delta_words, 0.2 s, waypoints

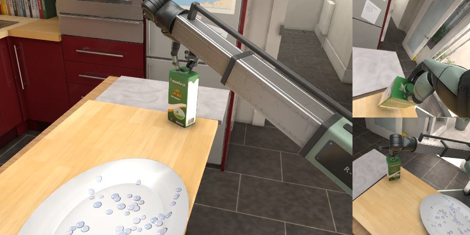R 41 371 1040, 0 100 0, 86 0 51, 30, tips 15 24 124, 24 69 125, 7 70 125, -10 40 63. Camera 612, 2 48 88, 100 -4 0

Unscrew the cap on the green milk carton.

R up 1 near 1 close 6t500504500i500496500m500496500r500500503
